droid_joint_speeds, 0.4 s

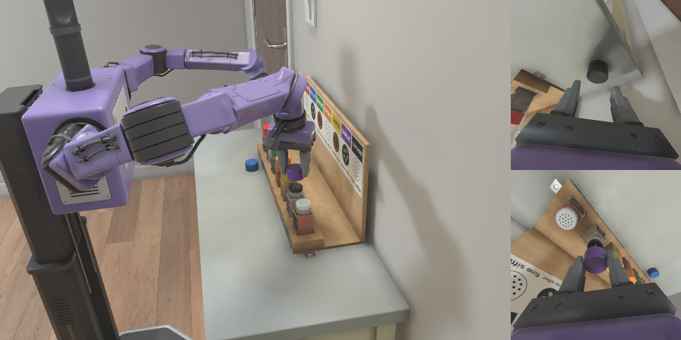R joints 126 45 59 101 -39 -85 11, 523 -168 153, 9 17 -98, -87 49 0, 40. L joints 91 74 83 86 -49 -71 -24, 579 397 60, 34 -39 -86, 75 66 0, 54. Torso joints 763. Base. Camera 340 -1089 660, 9 88 -47, 99 -13 -7

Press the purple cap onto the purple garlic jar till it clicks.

[-0.05, 0.01, -0.03, 0.03, -0.08, 0.10, -0.01, 0.68, 0.00, 0.00, 0.00, 0.00, 0.00, 0.00, 0.00, 0.43, 0.000, 0.000, 0.000, 0.000]
